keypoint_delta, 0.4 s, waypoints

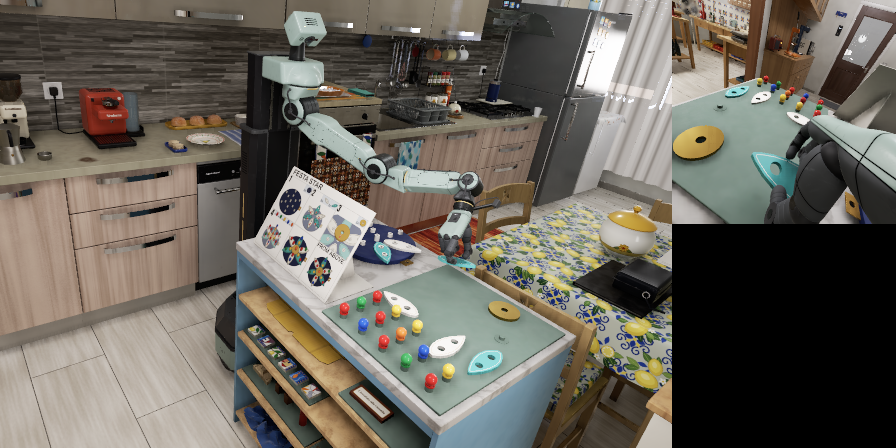R 477 731 1351, 21 95 -22, -72 0 -69, 29, tips 22 24 131, 22 89 131, 8 54 77, -13 52 68. Base. Camera 812, 5 43 90, 99 -11 0

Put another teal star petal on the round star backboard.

R500405499489500490511500511t500507498i501493498m500500500r500500500 B500500500
